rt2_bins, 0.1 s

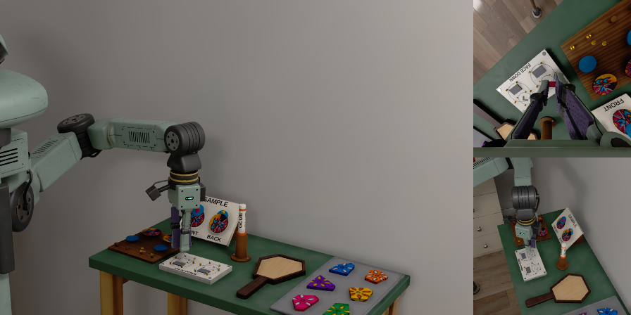R 538 -241 54, -1 0 -100, 55 83 0, 11. Camera -756 -1289 757, 78 55 -29, 58 -81 3

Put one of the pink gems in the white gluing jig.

0 128 127 125 128 128 121 235
